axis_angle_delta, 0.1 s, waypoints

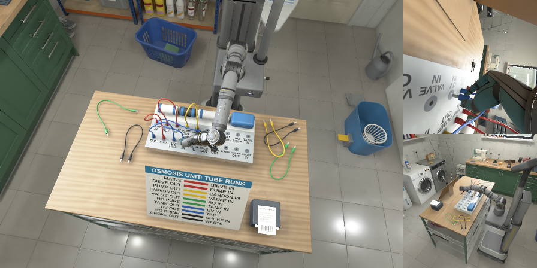R 561 -203 82, -57 -40 -72, 57 -82 0, 3, tips 11 28 105, 13 49 106, 5 38 52. Base. Camera 1078 -64 1191, -45 -5 -89, -14 99 2

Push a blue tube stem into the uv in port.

position: 0.0 -0.1 -0.4; gripper: 0.0; thumb: 0.2 1.2 -0.4; index: 0.2 -1.3 -0.4
base: 0.0 -0.1 0.1
